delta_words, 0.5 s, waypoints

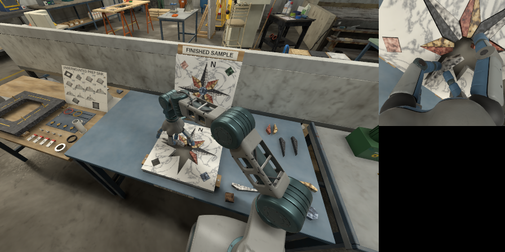R -77 622 478, 0 100 -1, -25 -1 -97, 12, tips 0 -14 157, 99 0 155, 0 16 157, -98 0 155. Base. Camera 694, 0 73 68, 100 0 0

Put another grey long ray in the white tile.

R left 8 down 7 away 3 ccw 4 close 12t500509495i500500500m500485492r500500500 B500500500
